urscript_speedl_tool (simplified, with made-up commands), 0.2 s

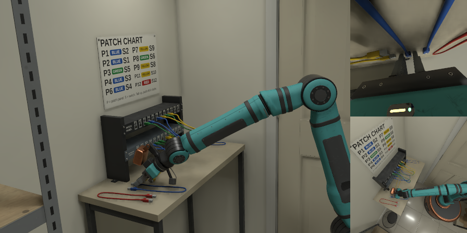R -185 584 1345, -74 64 22, -28 1 -96, 23. Camera 599, -1 23 97, 100 6 0

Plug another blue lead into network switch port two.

speedl(in_tool([-0.005, 0.002, 0.001, -0.03, 0.00, 0.03]), a=5)
rq_move(255)
